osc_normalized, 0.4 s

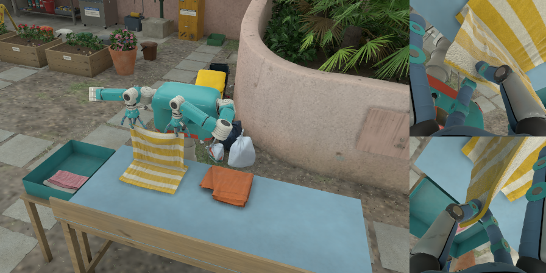R 338 -258 1080, -4 -1 -100, 100 -1 -4, 0, tips 0 -3 124, 83 0 119, 0 9 126, -76 0 122. L 344 29 1081, -4 -1 -100, 100 0 -4, 0, tips 0 5 124, 75 0 122, 0 -5 126, -75 0 122. Base. Camera 1855 524 2095, -82 -18 -54, -24 97 5

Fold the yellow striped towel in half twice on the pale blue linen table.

[-0.003, 0.000, -0.198, 0.000, 0.000, 0.000, 1.00, 0.000, 0.000, 0.000, 0.000, 0.000, 0.000, 0.000, 0.000, 0.000, 0.000, 0.000, 0.000, 0.000, 0.002, -0.199, 0.000, 0.000, 0.000, 1.00, 0.000, 0.000, 0.000, 0.000, 0.000, 0.000, 0.000, 0.000, 0.000, 0.000, 0.000, 0.000, 0.000, 0.000, 0.000]
